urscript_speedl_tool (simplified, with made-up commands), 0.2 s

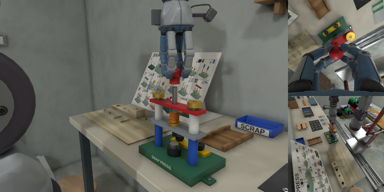R 71 52 478, 0 100 0, 9 0 -100, 19, tips 18 -17 146, 18 19 146, -18 20 146, -18 -18 146. Camera 1104, -1 22 97, 100 2 0

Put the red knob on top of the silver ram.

speedl(in_tool([0.002, -0.005, 0.013, 0.01, -0.04, 0.00]), a=5)
rq_move(247)
set_thumb([0.000, 0.000, 0.000])
set_index([0.000, 0.000, 0.000])
set_middle([0.000, 0.000, 0.000])
set_ring([0.000, 0.000, 0.000])
